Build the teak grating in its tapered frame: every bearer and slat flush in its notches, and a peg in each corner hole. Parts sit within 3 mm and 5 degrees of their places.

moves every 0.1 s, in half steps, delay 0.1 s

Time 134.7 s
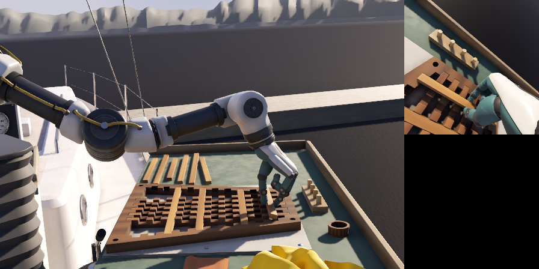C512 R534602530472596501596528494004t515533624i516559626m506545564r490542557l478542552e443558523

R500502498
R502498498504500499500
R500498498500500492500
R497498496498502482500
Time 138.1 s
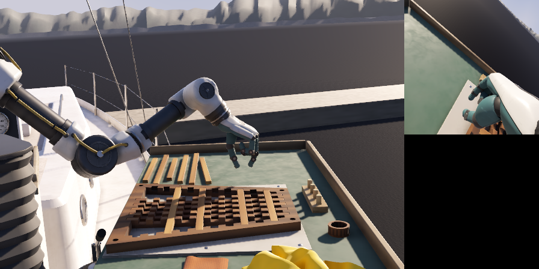C512 R521594589501600502600499506010t515529625i515565625m507542573r490540565l479539560e429576556

R468496637498492498500
R466496637500492498500
R466498637500492498500
R467496633500494498500
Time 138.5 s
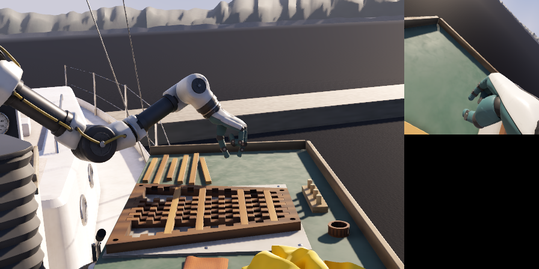C512 R515594615501600501599499511010t515529625i515565625m507543574r490540566l479539560e424570576

R471496612500494498500
R478496586
R487496547
R493496518
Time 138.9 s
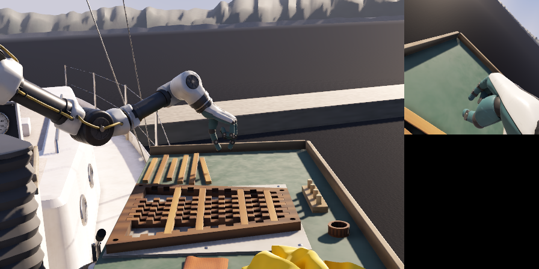C512 R511594636502600500599498515010t515529625i515565625m507543574r490540566l479539560e421563588

hold
R496498499500498500500
hold
hold
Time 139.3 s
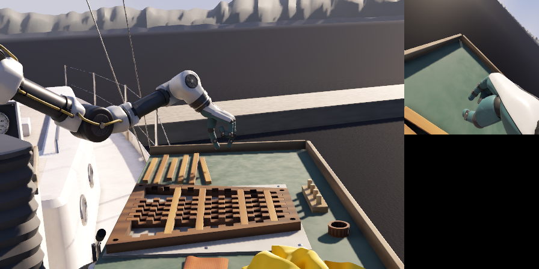C512 R511594637502600500599498515010t515529625i515565625m507543574r490540566l479539560e421563588

hold
R498496498 B497503498
B490511491
B480521483
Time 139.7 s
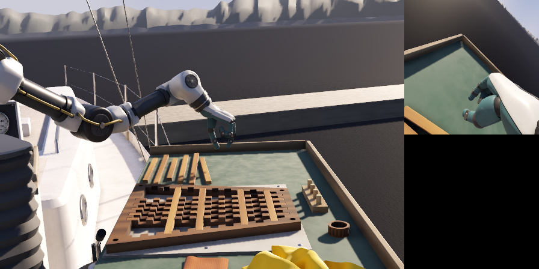C512 R510595636501600500599499515010t515529625i515565625m507543574r490540566l479539560e419563587

B473528477
B471529477
B476524480
B486514488
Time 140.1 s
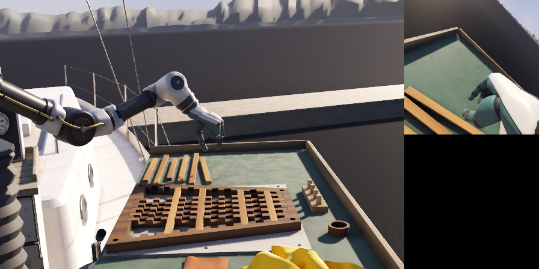C512 R497593627502600500600498509010t515529625i515565625m507543574r490540566l479539560e404564583

hold
hold
hold
hold
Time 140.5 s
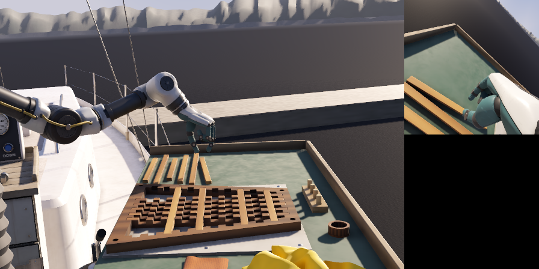C512 R497595624501600500600499508010t515529625i515565625m507543574r490540566l479539560e404563583

hold
hold
hold
hold
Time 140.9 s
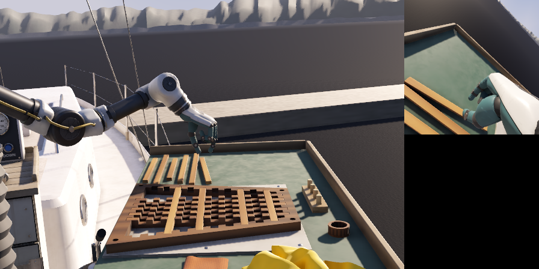C512 R496594625502600500600498508010t515529625i515565625m507543574r490540566l479539560e403563583

hold
hold
R496498501
R496514501
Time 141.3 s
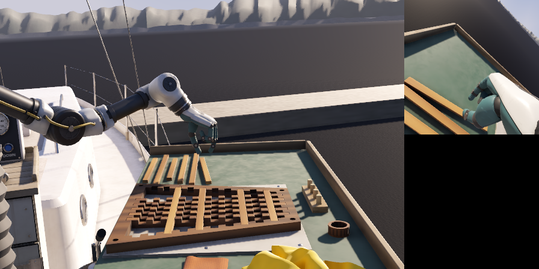C512 R497594624502600500600498508010t515529625i515565625m507543574r490540566l479539560e403563583

R496536501
R498558498
R500562500
R500550500
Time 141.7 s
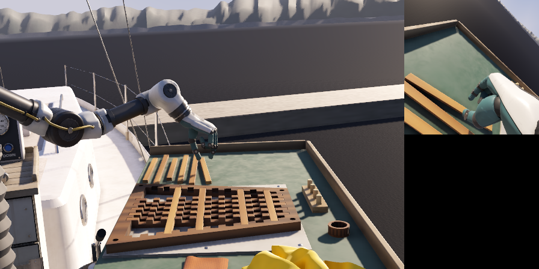C512 R496602624501600500600499508010t515529625i515565625m507543574r490540566l479539560e403565582

R498532500500500500500
R498516500
R500508500
hold
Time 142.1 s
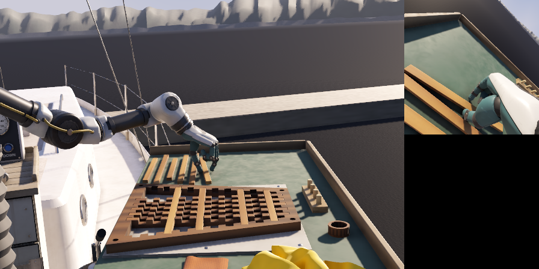C512 R497609625501600500600499508010t515529625i515565625m507543574r490540566l479539560e403565582

hold
hold
Rt500507499i500495500
hold
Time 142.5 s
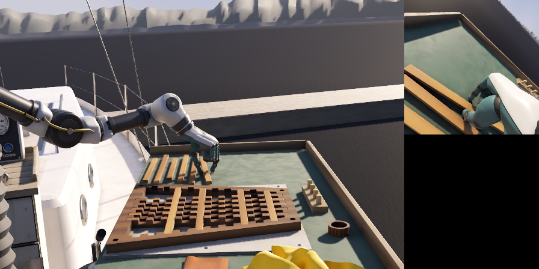C512 R497609625501600500600499508010t515528625i515564625m507543574r490540566l479539560e403564582

Ri500495500
Rt500505500i501495500
Rt500503499i500497499
Rt500507498i501493498m500500498r500500498l500500498
Rt501508497i501492497m500500497r500500497
Rt501510497m500500497l501500497
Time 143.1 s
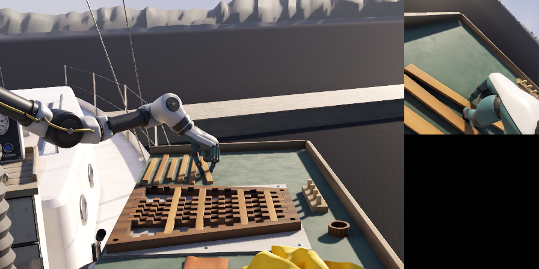C512 R497609625501600500600499508004t515532625i516559626m507543573r490540565l479539559e403564582

Ri501492498m500500497r500500497
R498498500m500500497r500500497l501501497
Rm500500497
Rm500500497r500500497l500500498
